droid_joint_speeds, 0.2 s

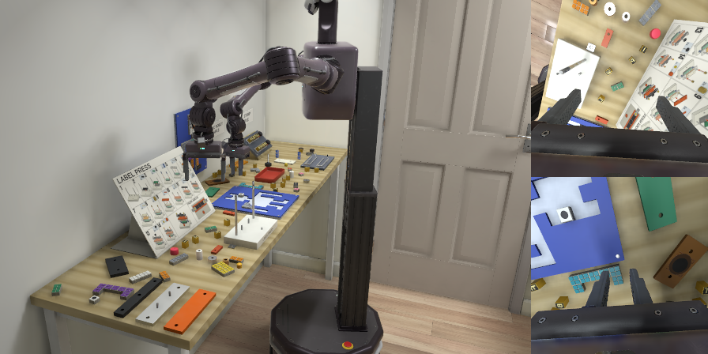R joints 70 34 -100 97 -70 -19 88, 416 -123 79, 0 0 -100, 89 -46 0, 28. L joints 117 61 -133 98 -69 10 34, 474 374 232, 0 0 -100, 100 0 0, 110. Torso joints 899. Base. Camera 224 1854 766, 3 -94 -34, -100 -3 1

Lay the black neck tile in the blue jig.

[0.00, 0.57, 0.05, 0.00, 0.12, 0.12, -0.33, 0.74, 0.00, 0.00, 0.00, 0.00, 0.00, 0.00, 0.00, 0.00, 0.000, 0.000, 0.000, 0.00]
